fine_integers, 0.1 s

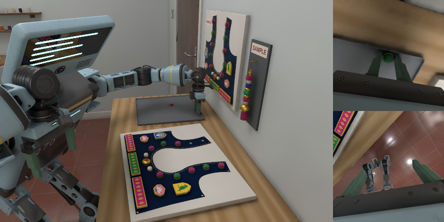R 357 -213 219, 0 0 -100, 0 -100 0, 110. L 538 596 19, 0 0 -100, 50 -87 0, 32. Base. Camera 811 -576 590, -33 84 -43, 93 36 -1
35739,-21305,21855,31410,6,1,11000,53820,59627,1894,30299,8141,18,3160,0,0,0

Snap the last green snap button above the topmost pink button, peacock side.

35760,-21309,21854,31411,3,-3,11000,53833,59627,1922,30299,8141,27,0,-13,4,0
